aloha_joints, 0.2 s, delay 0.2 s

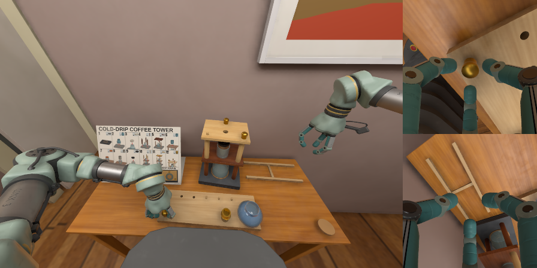R joints 113 56 -111 81 -113 110 47, 524 -428 268, -1 -1 -100, -51 86 0, 35, tips 0 -26 146, 22 13 147, -22 13 146. L joints 76 42 -102 133 -142 98 64, 337 165 59, 0 0 -100, 100 1 0, 38, tips 0 26 147, 24 -14 147, -23 -13 147. Torso joints 358. Base. Camera 112 3 645, 78 3 -62, 4 -100 0
[1.332, 0.740, -1.779, 2.320, -2.482, 1.711, 1.114, 0.26, 0.000, 0.026, 0.147, 0.024, -0.014, 0.147, -0.023, -0.013, 0.147, 1.969, 0.981, -1.942, 1.414, -1.976, 1.918, 0.813, 0.25, 0.000, -0.026, 0.146, 0.022, 0.013, 0.147, -0.022, 0.013, 0.146, 0.358, 0.000, 0.000, 0.000]

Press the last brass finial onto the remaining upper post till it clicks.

[1.311, 0.736, -1.788, 2.306, -2.503, 1.697, 1.116, 0.02, 0.000, 0.010, 0.143, 0.007, -0.004, 0.141, -0.006, -0.004, 0.141, 1.969, 0.981, -1.941, 1.415, -1.976, 1.918, 0.813, 0.25, 0.000, -0.025, 0.146, 0.023, 0.013, 0.147, -0.022, 0.013, 0.146, 0.358, 0.000, 0.000, 0.000]
